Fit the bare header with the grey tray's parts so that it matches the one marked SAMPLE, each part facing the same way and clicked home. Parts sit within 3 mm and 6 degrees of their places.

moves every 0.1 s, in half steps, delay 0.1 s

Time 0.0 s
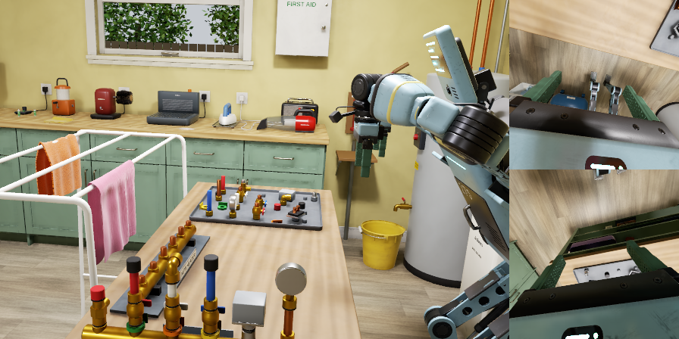C514 R612579645500600500491500400110e646541713 L571571540500600500510500599110e611533476

hold
R500494500e484520500 L500492500e489518501
R501478498e462544498 L502476501e472538505
R500462500502500501500e451548489 L500464500e465540509
R500456500e454538483 L498456499499500502500e471526515
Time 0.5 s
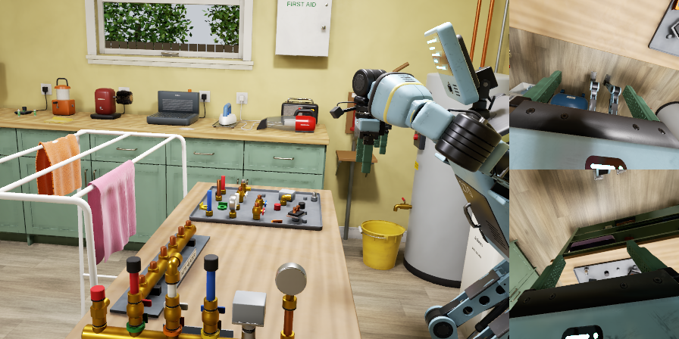C514 R612574645499600500491500400110e640548712 L571565540499600501510499599110e606539477

R500460500500500500500e471516485 L500458497e484504512
R500470500e489492491 L500470500500500500500e495486509
R500486500
R500500500500500497500 L500502500500500497500
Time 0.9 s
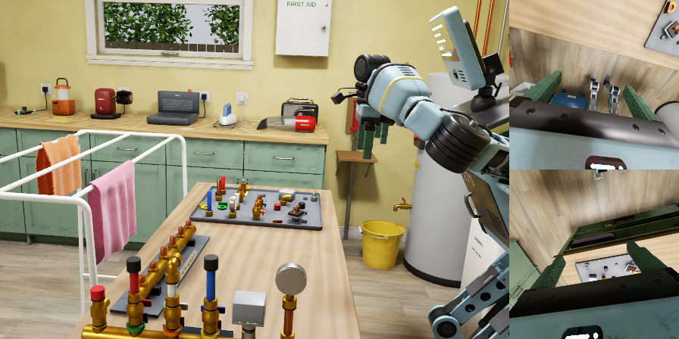C514 R612568645499600500491500400110e636548710 L571559540499600500510500599110e604539479

hold
hold
R500498500
hold
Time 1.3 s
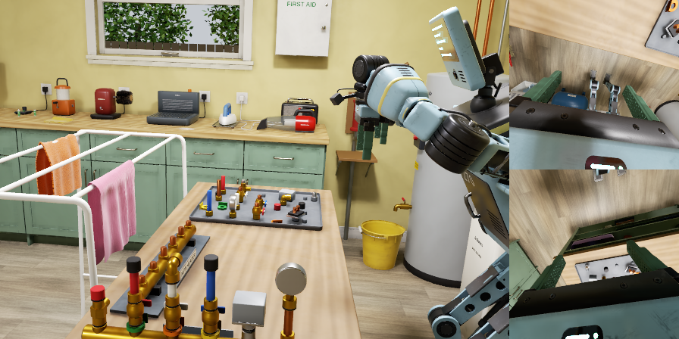C514 R612568645500600500491500400110e636549710 L571559540500600500510500599110e604539479

B503502503
B508506509
B515511517
B522517525
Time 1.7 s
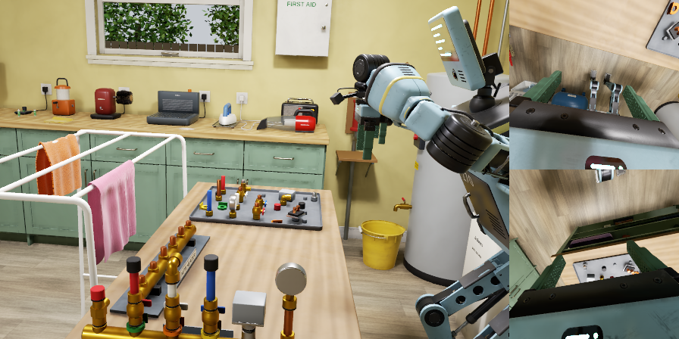C514 R607568641500600499493499400110e629549706 L569559535500600500508500600110e603539474

B528522531
B533526537
B537529543
B541532548
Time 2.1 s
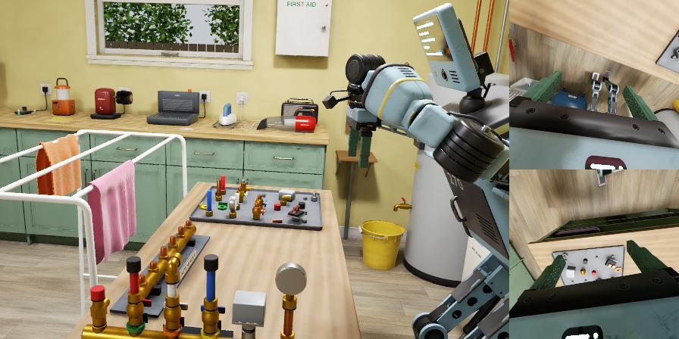C514 R586568620500600500505499400110e600549687 L560559511500600500496500600110e600539454

B544535551
B546537553
B547538555
B548539556
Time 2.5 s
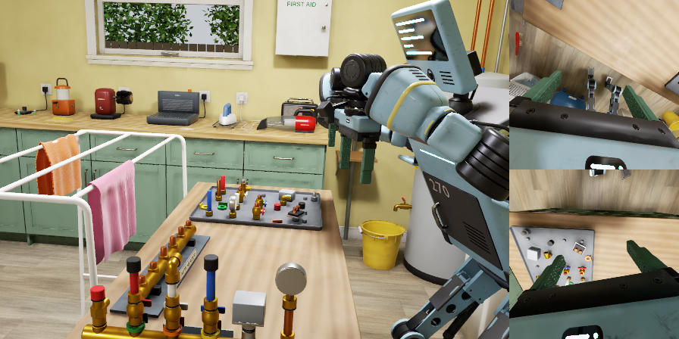C514 R559568586500600500521500402110e563549655 L552559474500600500480500598110e601539425

B547538555
B546537553
B544535551
B540532547
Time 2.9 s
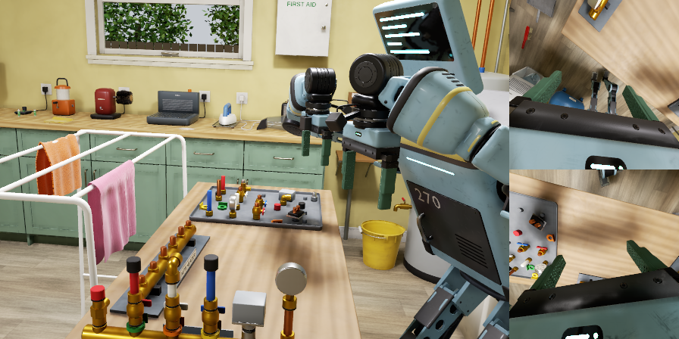C514 R538568548500600500537500407110e530549616 L549559436500600500464500593110e606539396

B536529542
B531525536
B526520530
B521515523
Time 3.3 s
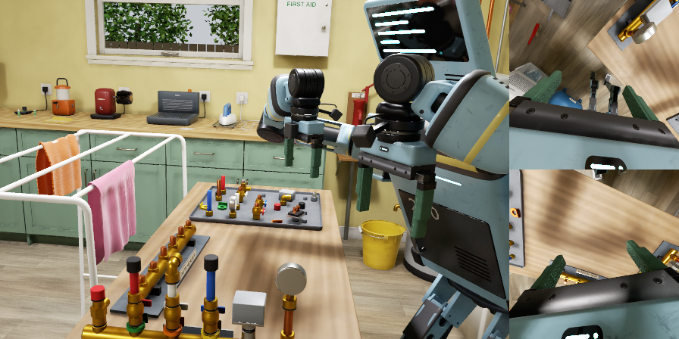C514 R528568519500600500547500412110e512549587 L552559410500600501454499589110e613539377

B514510516
B507505509
hold
hold
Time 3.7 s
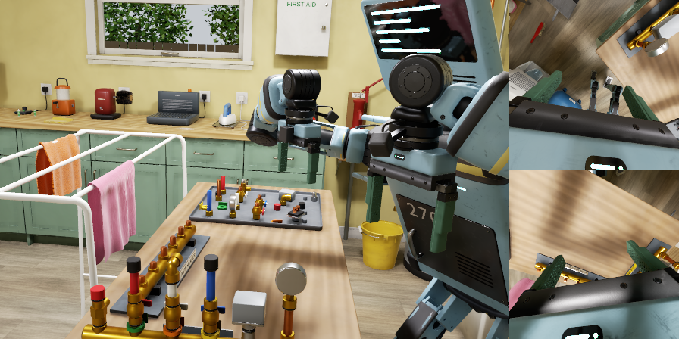C514 R526568512500600500550500413110e508549578 L553559403500600501451499587110e615539372

hold
hold
hold
hold
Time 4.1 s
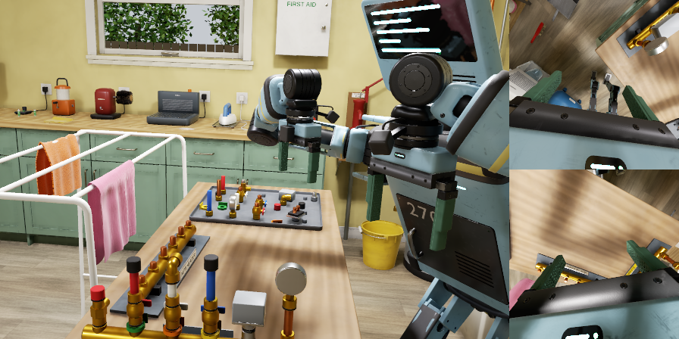C514 R526568512500600500550500413110e508549579 L553559403500600500451500587110e615539372

hold
hold
R499500502500502500500
R493502505501506498500
R486506509500514497500
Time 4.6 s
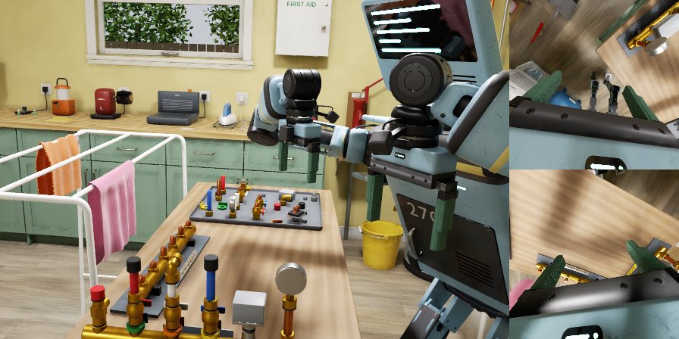C514 R525568513501600500548500412110e508549579 L553559403500600500451500587110e615539372

R480510514500522494500
R473512522501528493500
R468516528501534493500
R461520535501540493500e520506550
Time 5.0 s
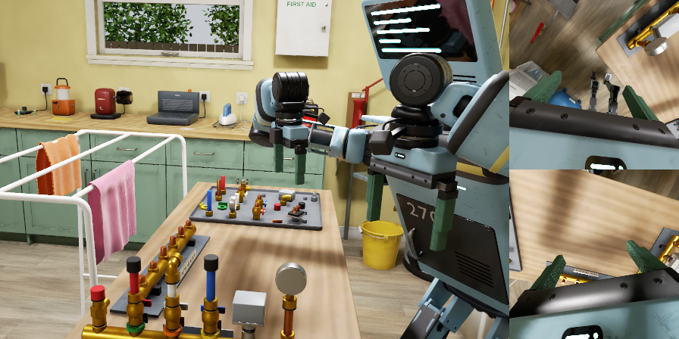C514 R519571517506600500529498404110e510551586 L553559403500600500451500587110e615539372

R457524542502548491500
R454526553504554490500
R452532564506560490500
R451536574508564488500
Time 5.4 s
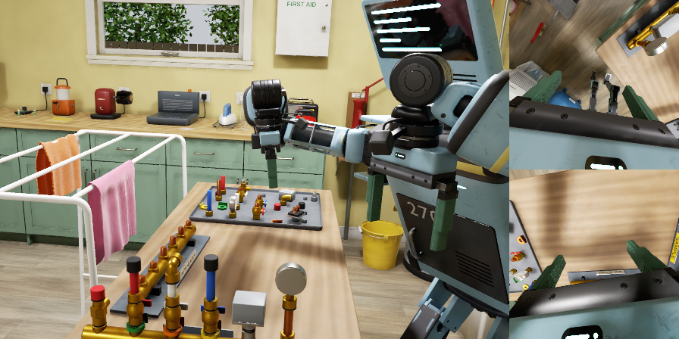C514 R509577529513599499488500401110e516554598 L553559403500600500451500587110e615539372

R452540585508568488500
R457542598511574488500
R462546610513578488500
R468548621515578489500
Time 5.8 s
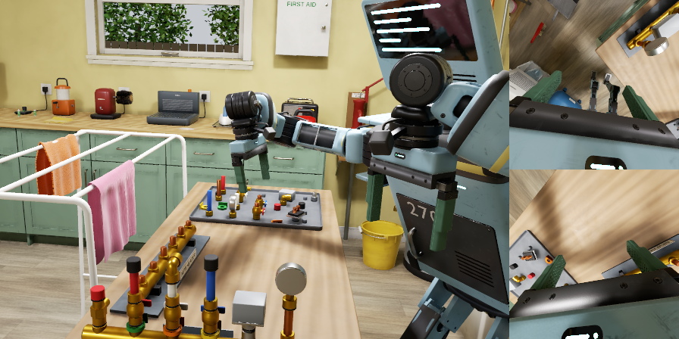C514 R499586550522597496437511423110e528557613 L553559403500600500451500587110e615539372

R477548632515580489500
R491546641518584489500
R504546650521584489500e583492557
R517542656523582489500e584496550
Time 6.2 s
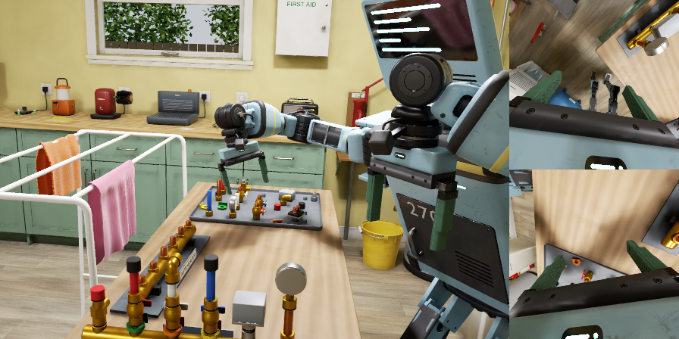C514 R497597581528596493406526478110e545556627 L553559403500600500451500587110e615539372

R533538659523582489500
R548534657523582489500
R562528656525580490500
R573518650526576491500e589482523
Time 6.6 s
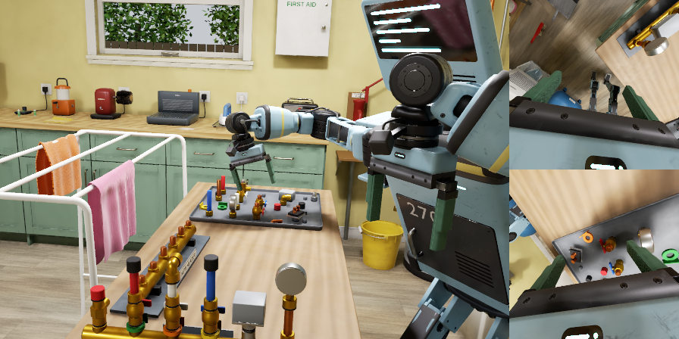C514 R507605616531594491415532542110e566552635 L553559403500600500451500587110e615539372

R586512642528574490500e587482516
R594508633528570490500e584482510
R598502621526566491500
R599496608524560491500
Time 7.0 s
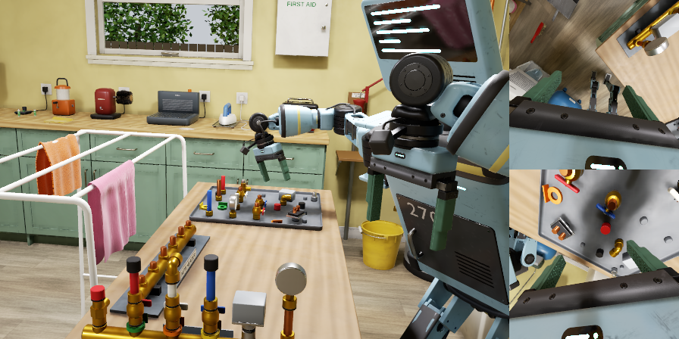C514 R527607646534594492454524585110e584548638 L553559403500600500451500587110e615539372

R600490596524556491500
R596488582522550493500e562480493
R591486569519544493500e555486492
R583486557517538493500e549484490
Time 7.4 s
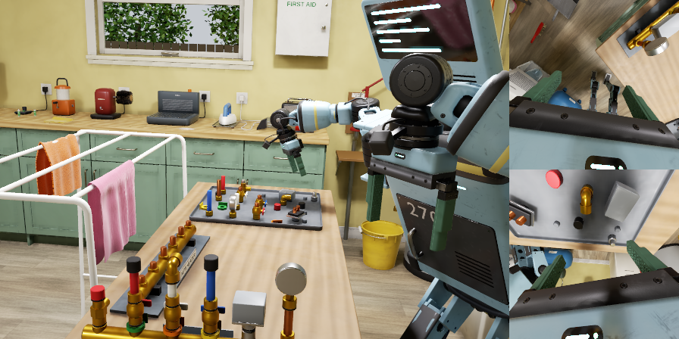C514 R548604665536593493492511599110e598543636 L553559403500600500451500587110e615539372

R571486544515532495500e538484491
R557488535512526495500
R543490524508518497500
R528494517507512498500
